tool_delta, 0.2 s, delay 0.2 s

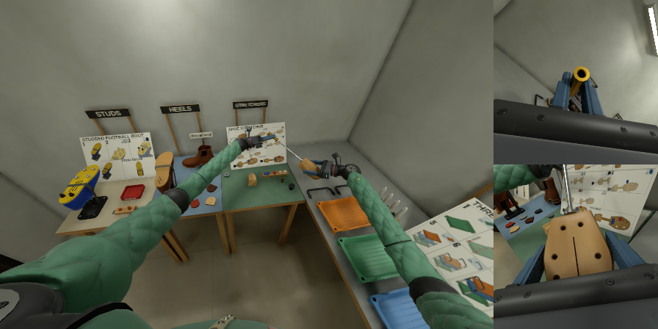R 351 640 696, -82 27 51, 53 0 85, 88. L 155 519 826, 96 -28 2, -16 -61 -78, 17. Base. Camera 825, 0 67 75, 100 0 0

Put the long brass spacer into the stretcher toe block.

R501500500500500500490 L488499509500500500483 B500500500
